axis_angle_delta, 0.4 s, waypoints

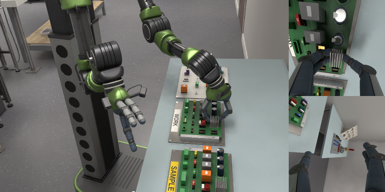R 461 -583 257, 67 -62 -41, 30 -28 91, 126, tips 0 -75 146, 12 74 147, -12 74 147. L 587 -171 41, -6 -7 -100, 97 22 -7, 24, tips 0 20 144, 12 -21 146, -12 -21 146. Base. Camera 775 -1138 787, -37 75 -54, 91 40 -8

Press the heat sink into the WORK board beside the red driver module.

right position: -0.1 0.0 0.0; index: 0.0 0.0 0.0; middle: 0.0 0.0 0.0
left position: -0.1 0.0 -0.2; rotation: -0.27 -0.75 -0.60 0.1; gripper: 1.1; thumb: 0.0 0.1 0.0; index: 0.0 -0.1 0.0; middle: 0.0 -0.1 0.0
base: 0.0 0.0 0.0
